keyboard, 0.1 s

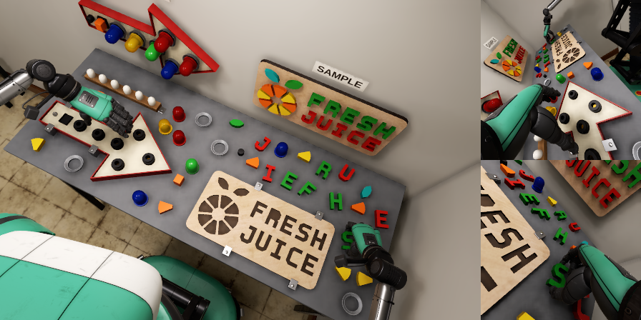R 389 941 163, 0 100 2, 11 -2 99, 30, tips 15 17 124, 15 80 125, 6 44 71, -10 40 63, -21 39 57. L -332 813 454, 1 100 1, -96 1 27, 96, tips 15 12 123, 21 -106 124, 4 -106 125, -13 -107 122, -28 -104 102. Base. Camera 960, 6 91 41, 100 -7 0

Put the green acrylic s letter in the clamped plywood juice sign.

R> a1 r8 x15 little 1 0 -2
